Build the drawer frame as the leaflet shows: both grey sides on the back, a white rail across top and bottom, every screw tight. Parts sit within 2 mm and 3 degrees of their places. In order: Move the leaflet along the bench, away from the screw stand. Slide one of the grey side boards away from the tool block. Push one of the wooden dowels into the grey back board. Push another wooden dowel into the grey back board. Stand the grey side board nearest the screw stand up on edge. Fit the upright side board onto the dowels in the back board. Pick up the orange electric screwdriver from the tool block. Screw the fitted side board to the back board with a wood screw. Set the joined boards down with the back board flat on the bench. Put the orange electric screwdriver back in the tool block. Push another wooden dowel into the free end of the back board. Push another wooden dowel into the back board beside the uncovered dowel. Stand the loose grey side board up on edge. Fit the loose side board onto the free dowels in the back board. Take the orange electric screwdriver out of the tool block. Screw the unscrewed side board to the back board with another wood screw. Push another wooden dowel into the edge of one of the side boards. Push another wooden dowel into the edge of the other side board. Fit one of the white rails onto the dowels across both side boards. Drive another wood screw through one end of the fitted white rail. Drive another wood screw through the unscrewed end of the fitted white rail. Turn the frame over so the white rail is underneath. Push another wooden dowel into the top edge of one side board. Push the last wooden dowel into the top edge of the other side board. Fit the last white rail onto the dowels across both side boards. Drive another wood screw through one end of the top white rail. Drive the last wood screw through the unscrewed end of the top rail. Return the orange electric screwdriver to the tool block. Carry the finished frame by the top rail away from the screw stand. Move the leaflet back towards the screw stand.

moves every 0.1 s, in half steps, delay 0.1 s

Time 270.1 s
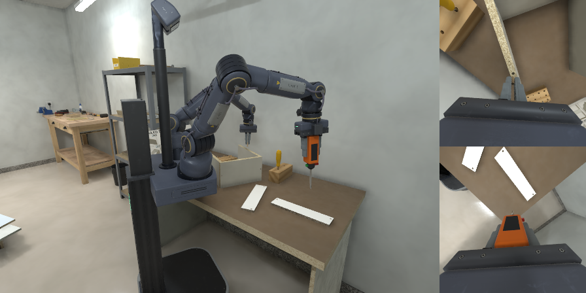C516 R588568450508600498597492521042e511496422 L548602613499600500400499501006e503506562

hold
L498500502
L498500502
hold
hold
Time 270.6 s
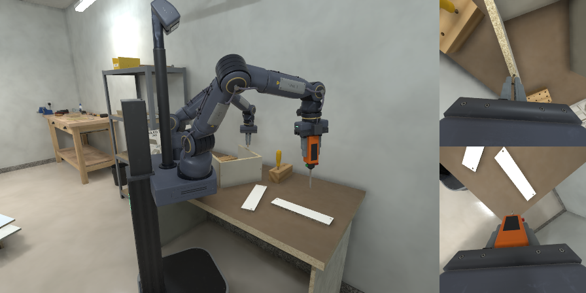C516 R588568450508600498597492521042e511496422 L549602613499600500400499501006e503506562

hold
hold
hold
L497498503
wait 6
L494508499
L490518498
